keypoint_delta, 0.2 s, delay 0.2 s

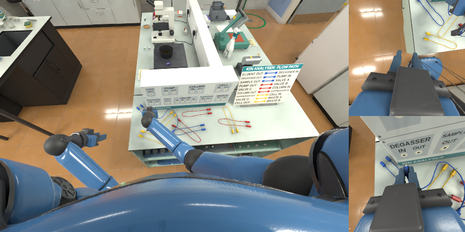R -159 766 493, -9 66 74, 99 2 10, 14. L -384 643 251, 11 87 48, 98 0 -22, 30. Base. Camera 1670, 0 87 50, 100 0 0

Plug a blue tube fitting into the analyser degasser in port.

R491510517523501504494500500 L500500500 B500500500
